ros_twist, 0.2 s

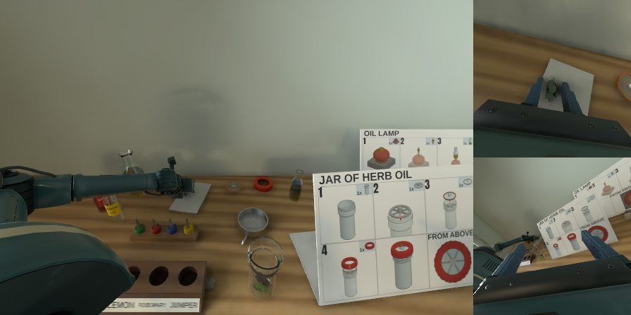R 326 -410 309, 60 80 -7, 72 -57 -39, 110. L 499 510 26, 61 34 -71, 48 -88 0, 35. Base. Head 30 30. Camera 108 45 500, 75 43 -50, 50 -87 0

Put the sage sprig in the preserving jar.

right_twist: {linear: {x: 0.000, y: 0.000, z: 0.000}, angular: {x: 0.00, y: 0.00, z: 0.00}}
right_gripper: {position: 0.110}
left_twist: {linear: {x: 0.002, y: 0.002, z: -0.005}, angular: {x: 0.00, y: 0.00, z: 0.00}}
left_gripper: {position: 0.036}
cmd_vel: {linear: {x: 0.000, y: 0.000}, angular: {z: 0.00}}
head: {pan: 0.00, tilt: 0.00}
